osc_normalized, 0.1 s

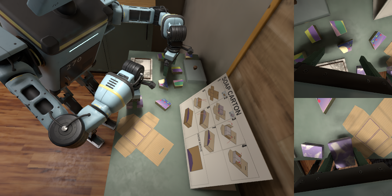R 425 -13 91, -1 0 -100, 63 -78 -1, 59. L 491 267 141, 0 0 -100, 0 -100 0, 110. Base. Camera 673 -382 695, -26 55 -79, 87 49 5

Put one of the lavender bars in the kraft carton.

[0.043, -0.068, 0.029, 0.001, -0.001, -0.117, 0.18, 0.000, 0.000, 0.000, 0.000, 0.000, 0.000, -1.00, 0.000, 0.000, 0.000]
